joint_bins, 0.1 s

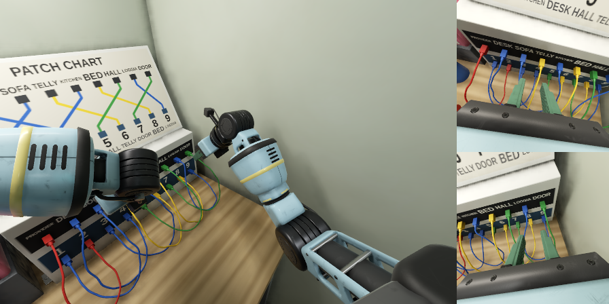R joints 66 5 -12 82 28 -88 -13, 675 -146 233, 58 36 -73, 52 -85 0, 32. L joints 128 10 -120 97 -108 82 -59, 553 93 230, 56 36 -75, 53 -85 -2, 32. Torso joints 483. Base. Head -22 34. Camera 141 -33 604, 77 -31 -56, -37 -93 0

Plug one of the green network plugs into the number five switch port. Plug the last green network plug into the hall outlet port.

128 130 130 130 130 126 127 74 129 129 129 129 128 128 127 74 128 128 128 128 128 128
